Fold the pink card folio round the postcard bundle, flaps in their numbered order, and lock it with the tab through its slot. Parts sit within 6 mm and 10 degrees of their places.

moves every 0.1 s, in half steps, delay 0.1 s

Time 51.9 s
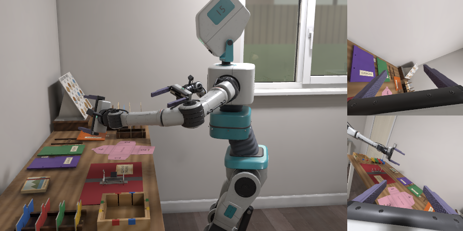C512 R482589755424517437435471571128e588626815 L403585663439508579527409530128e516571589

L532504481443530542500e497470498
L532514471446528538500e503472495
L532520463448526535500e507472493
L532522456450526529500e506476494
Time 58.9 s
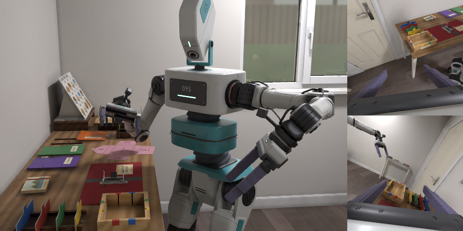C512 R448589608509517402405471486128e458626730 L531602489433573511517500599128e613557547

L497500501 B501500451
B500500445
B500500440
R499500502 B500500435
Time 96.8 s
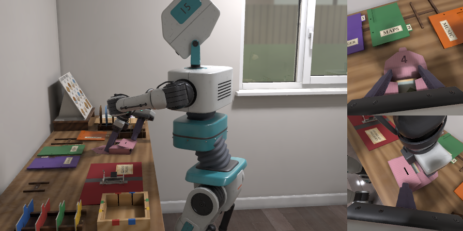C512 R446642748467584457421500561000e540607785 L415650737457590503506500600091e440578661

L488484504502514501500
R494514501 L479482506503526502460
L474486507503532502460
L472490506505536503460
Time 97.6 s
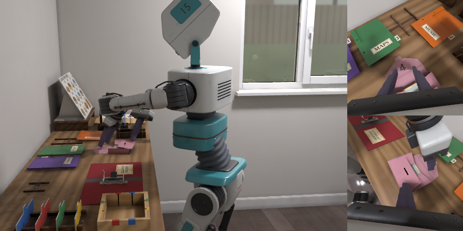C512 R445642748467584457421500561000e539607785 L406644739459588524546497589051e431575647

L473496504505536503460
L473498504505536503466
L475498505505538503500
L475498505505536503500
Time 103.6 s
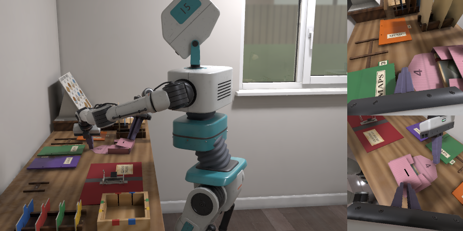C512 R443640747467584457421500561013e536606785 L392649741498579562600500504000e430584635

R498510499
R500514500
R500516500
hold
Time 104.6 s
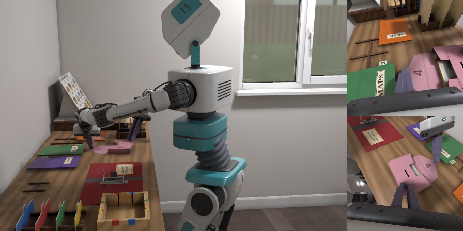C512 R442641747467584457421500561013e536607784 L392649741498579562600500504000e430584635

R490510501
R493512500
R497516501 L500512500
L500502500
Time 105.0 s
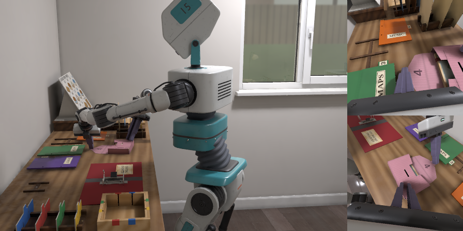C512 R441641747467584457421500561013e535607783 L392649741498578562600500504000e430584635

L497492501
L480490501500496500500
L466492501
L473504501500498500500
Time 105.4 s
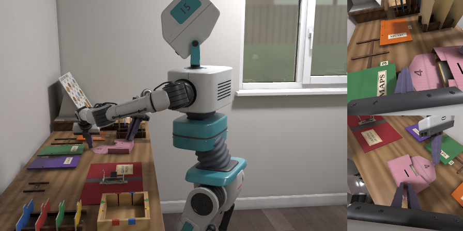C512 R440641747466583456421500561013e535607783 L389648741497579562600500505000e430583636

L487510501
L496514502
L497512501
L499508502
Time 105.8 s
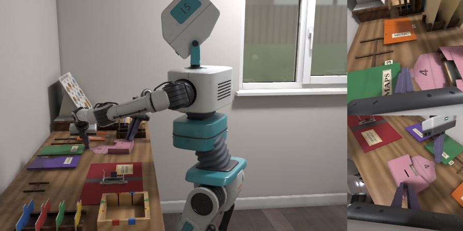C512 R440641747466583456421500561013e535607783 L387649741496579562600500506000e431584638

hold
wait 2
R503518499 L500506500
L503506499
L504506501
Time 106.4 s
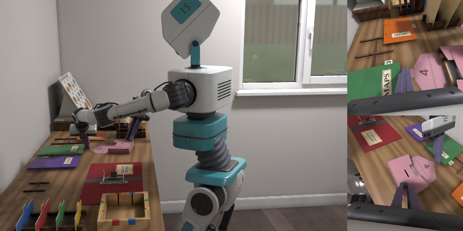C512 R440641747466583456421500561013e535607783 L387649741496579562600500506000e430584638

L507504500
L510502499
L509496501
L506490502
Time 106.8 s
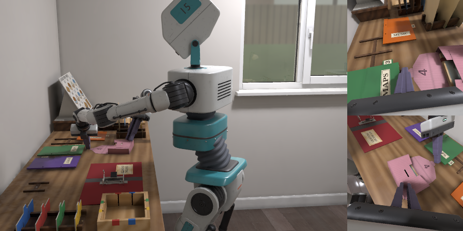C512 R440641747466583456421500561013e535607783 L388649741496579562600501506000e430584636

L511486502
L515488503
L518492502
L521498502
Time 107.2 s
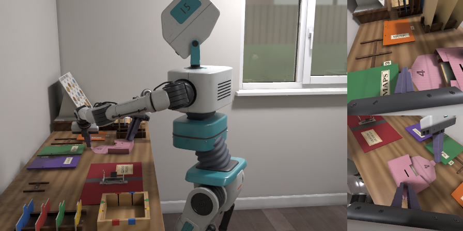C512 R440641747466583456421500561013e535607783 L390646741495579562600501506000e429582634

L521502502
L521508502
L518514502
L516518501
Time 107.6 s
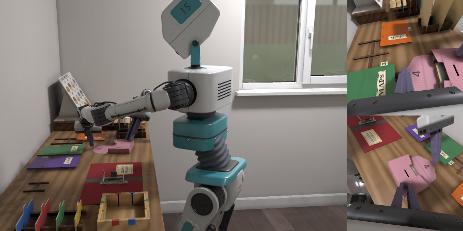C512 R440641747466583457421500561013e535607783 L394646740496579562600500506000e429582632

L511520502
L503520502
L499514502
L497504501
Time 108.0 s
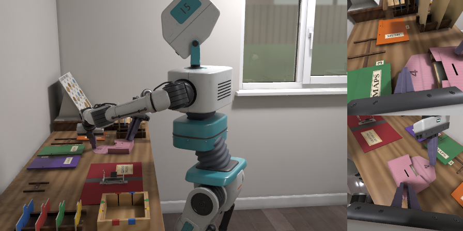C512 R440641747466583456421500561013e535607783 L396649741496579562600500506000e429584632

L494496501
L490490501
L484488502
L482492502
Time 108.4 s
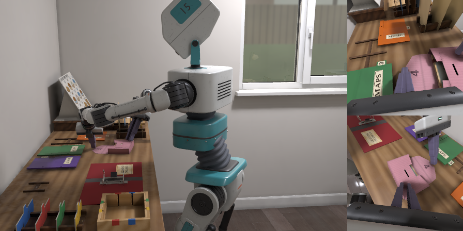C512 R440641747466583456421500561013e535607783 L394647741496579562600500506000e429583632

L482500502
L482508502
L487518501
L494522501
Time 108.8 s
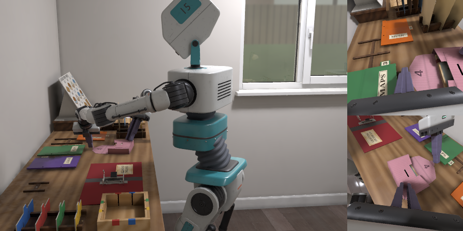C512 R440641747466583456421500561013e535607783 L390648741496579562600500506000e430584635

L496516502
hold
hold
R503516499 L502506501
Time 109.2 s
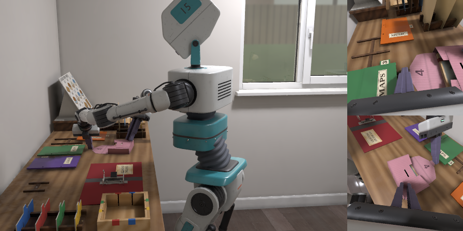C512 R440641747466583457421500561013e535607783 L390649741497579562600500506000e430584635

L507504500
L512504501
L512504501
hold
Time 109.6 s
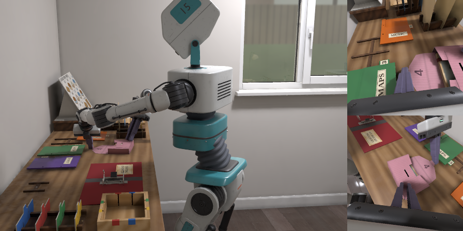C512 R440641747466583457421500561013e535607783 L392649741496579562600501506000e429584634

L504502501
L504498501
L504494501
L504488501
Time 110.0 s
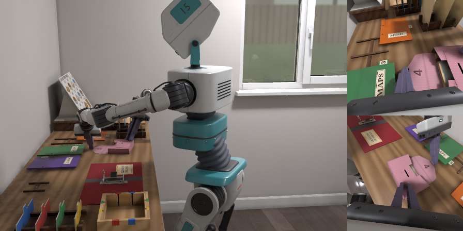C512 R440641747466583456421500561013e535607783 L392649741496579562600501506000e429584633

L506484502
L508482503
L511482502
L514480500
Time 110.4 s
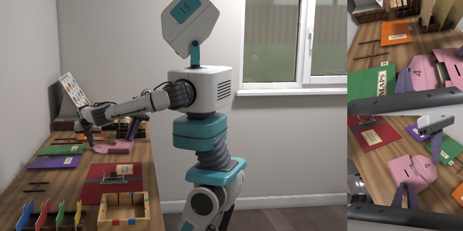C512 R440641747466583456421500561013e535607783 L392645741495579562600501506000e428582632

L519478501
L523478501
L523482501
L508492503
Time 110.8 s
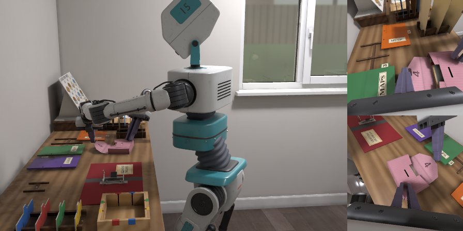C512 R440641747466583456421500561013e535607783 L395639740495579562600501507000e427579630

L488504504
L475520505
L470534502
L478542500
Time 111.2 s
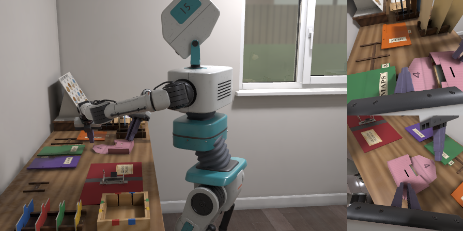C512 R440641747466583456421500561013e535607783 L391643741496579561600500506000e429581633

L492540502
L497526501
hold
hold
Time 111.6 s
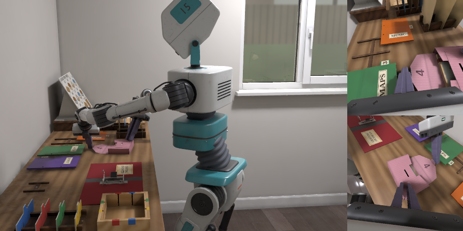C512 R440641747466583456421500561013e535607783 L390649741496579562600500506000e430584635

hold
R504516501 L506502499500498500500
L513500499
R507516500 L517486499
L516472498
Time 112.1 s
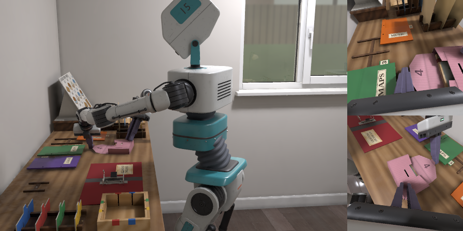C512 R440641747466583456421500561013e535607784 L392648741496579562600500507000e429583633

L522468500e489476488
R504516501 L526472501
L531476501
L533484500
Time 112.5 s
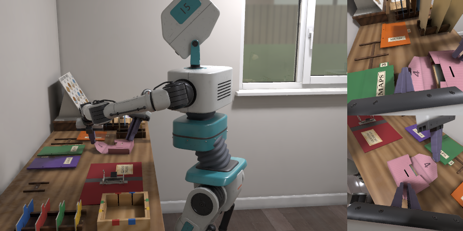C512 R441641747466583456421500561013e535607784 L396641740495579562600501507000e427578629

L533504500501500498500
L533526500
L537526498499502497500
L534504499
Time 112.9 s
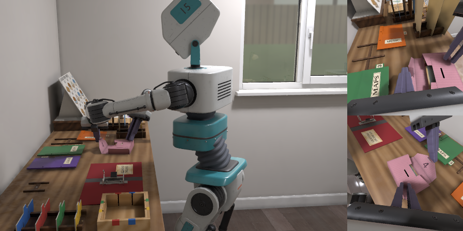C512 R441641747466583456421500561013e535607784 L403642740495578562600501507000e427579626

L529486500501498498500
L524480499503494499500
L527482499502494501500
L533488498500494500500
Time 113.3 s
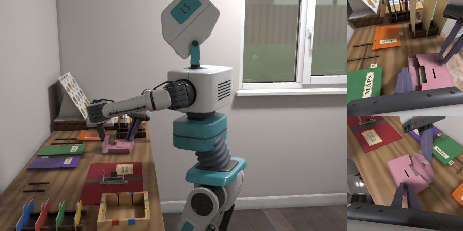C512 R441641747466583456421500561013e535607784 L409639740493577563600500510000e426577623

L536492500501494498500
L534498499501494498500
L534504499501494498500
L530510498500494500500
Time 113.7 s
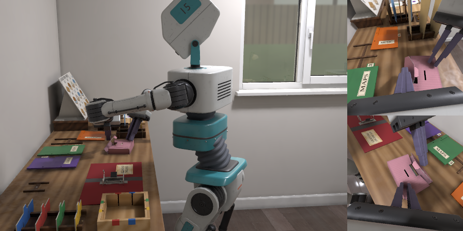C512 R441641747466583456421500561013e535607784 L417637739490577563599500515000e426577622

L517508499500496500500
hold
hold
hold
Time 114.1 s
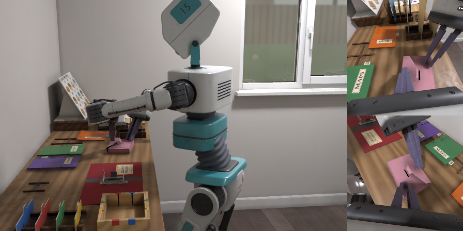C512 R441641747466583456421500561013e535607784 L420638739489577563599500517000e426578622

hold
L500504500
hold
hold
L500504500
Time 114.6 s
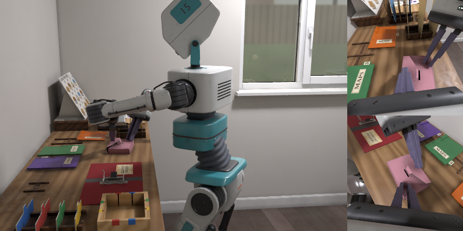C512 R441641747466583456421500561013e535607784 L420638739489577563599500517000e426578622

hold
hold
hold
R504516501 L504504501
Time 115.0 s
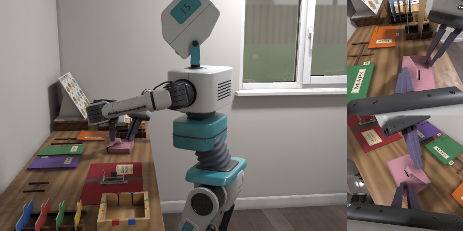C512 R441641747466583456421500561013e535607784 L420638739489577563599500517000e426578622

R507516500 L510504499
hold
L503502499
hold
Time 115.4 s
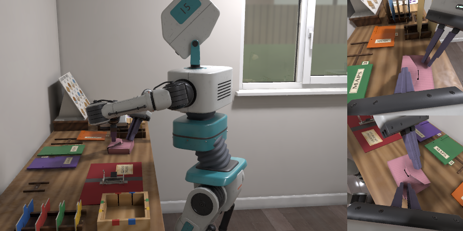C512 R441641747466583456421500561013e535607784 L422639739489577563599500517000e426578622

hold
hold
L500504500500498500500
L502506501
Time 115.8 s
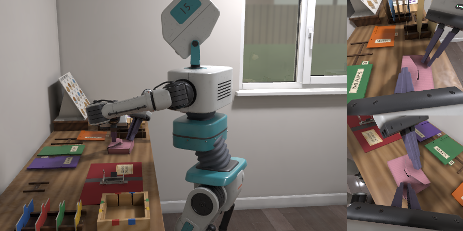C512 R441641747466583456421500561013e535607784 L422639739488577563598500518000e426579622

L504506501
L504504501
L504506501
hold
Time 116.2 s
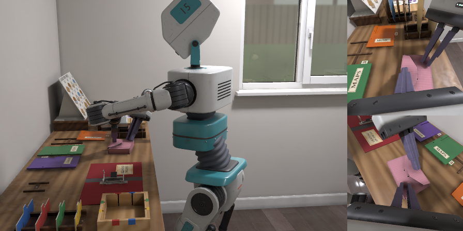C512 R441641747466583456421500561013e535607784 L423640739488577563598500518000e426579622

L502506501
L500508500
L500508500
hold
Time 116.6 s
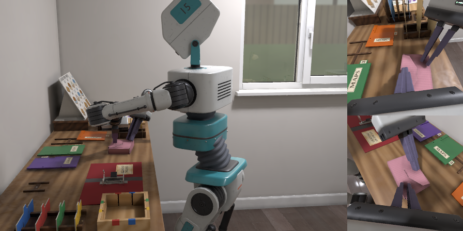C512 R441641747466583456421500561013e535607784 L423640739488576563598500518000e427580622

hold
R504502501 L499490502
R503488502502502497487 L498478499
R498478506501510498500 L500474486498494499500e495480489
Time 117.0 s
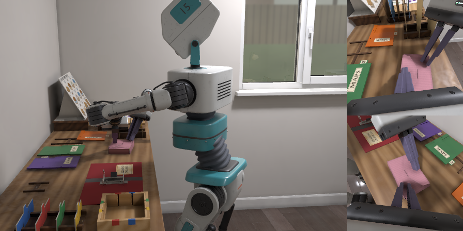C512 R442641748467584457421500562013e535607784 L423638739489577563598500518000e426579621

R493474510500520500500 L502480468498486499500
R489480517501530498500 L505490460498480499500
R485486523501534498500 L505496460498478499500
R484492528501536498500 L508500459497478498500
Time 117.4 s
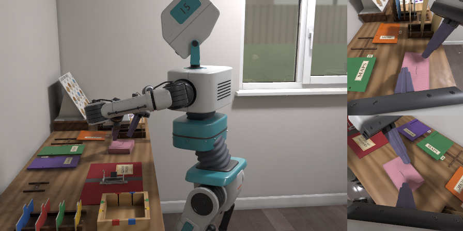C512 R439636751460585465435501576000e536606785 L424636731481578560595500531000e426577616

R486500529501536498500 L508502459497476498500
R484506528501536498500 L506506458497476501500
R484510528503536499500 L506508458497476501500
R486514524503536499500 L509512461497478498500
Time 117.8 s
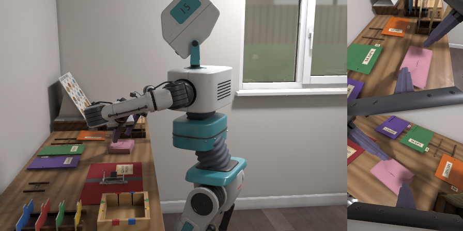C512 R436637757453585478459500591000e537607785 L426636721471579554588500548000e427579612

R489518524500534500500 L509514461497478498500
R490520522500530500500 L508518462497476498500e502510497
R491522518501526498500 L509522465497476498500e503512502
R492524512501514498500 L509528472497480501500e505518503
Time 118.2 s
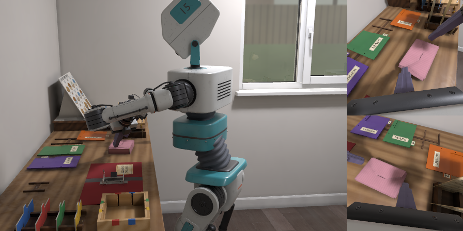C512 R433641762450586490481500598000e537609783 L428640713463580547578499563000e427582611

R496526507 L507534478497484501500
R498528506 L506534487
R499526502 L502528497498498499500
R499516494e502512489 L501518506
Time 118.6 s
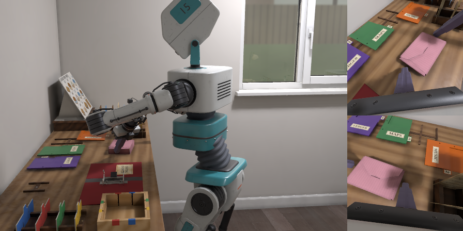C512 R433647763450586491483500598000e537611782 L429647710460581543573500568000e429586611

R500506486 L500506514
R501502481 L501502520
R499500480 L501500520
R498500482 L501500517
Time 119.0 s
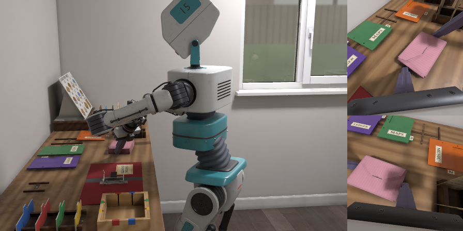C512 R433648760450586491483500598000e537612780 L429648714460581543573500568000e429587615

R499500487 L501500513
hold
hold
R499500502 L499498497
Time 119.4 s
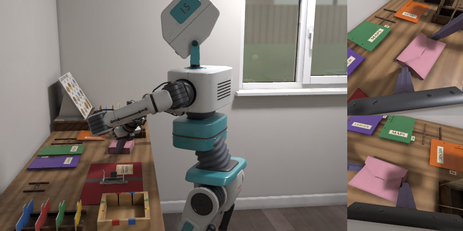C512 R433648758450586492483499599000e536613779 L429648715460581542573501568000e429587617

R499498509 L499498490
R501496517 L499496483
R502494523 L500496478
hold
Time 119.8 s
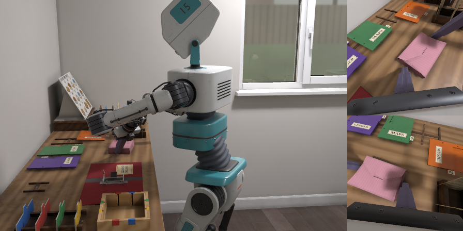C512 R433647762450586491483500598000e537612780 L429647712460581543573500568000e429587613

L501500496
hold
R500500500
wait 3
R503500499 L500498500
hold
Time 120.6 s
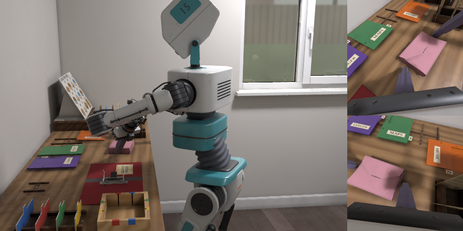C512 R433647762450586491482500598000e537611781 L429647711460581543573500568000e429587613

R500500500
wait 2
R498488499500502500500 L498488499500490500500
R498478499 L497476501500480500500
R497474498499502502500 L498472503498474499500
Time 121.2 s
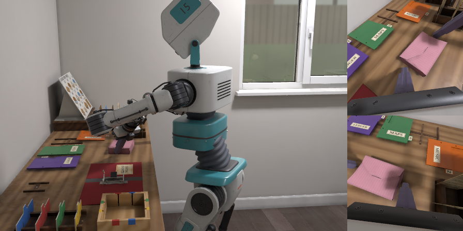C512 R433645762450586492483500599000e536611781 L429645711458581541570500572000e429587615

R494476494499502502500 L494476506498470499500e498494549
R491476492501502503500 L492478509499468497500
R488478489501502503500 L492480512499468497500
R484486487500502500500 L493486517498468499500
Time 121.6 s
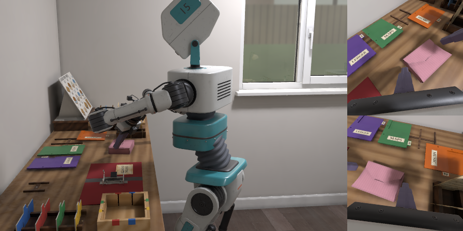C512 R431640760448585492485500599000e534610781 L428640713451582530552499586000e429586626

R484494484500502500500 L492492519498468499500e508492560
R486504486499502502500 L493504517500472500500e505480554
R490512486 L496512514500478500500e505478544
R496516492500502500500 L499516509500488500500e502484526
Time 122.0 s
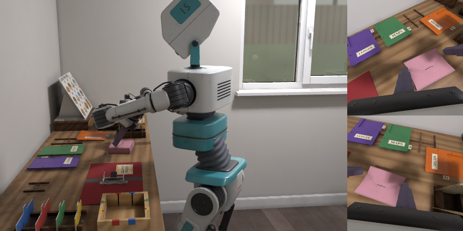C512 R428639757448585493486500599000e531611779 L426639716447583518531500595000e430583638

R498516499 L499514504500496500500e499490509
R500514500 L500514500e499498502
R500512500 L500512500
R499508504 L501508496
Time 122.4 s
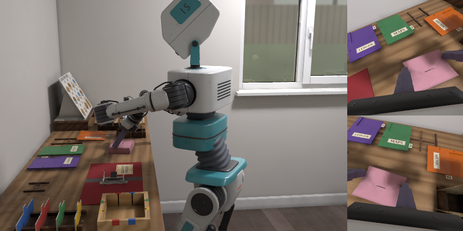C512 R428642757447585493487500599000e531612778 L426642717446583515527500596000e430582639

R501506510 L499506490
R500506514 L499508487
R501506513 L501508488
L501508491
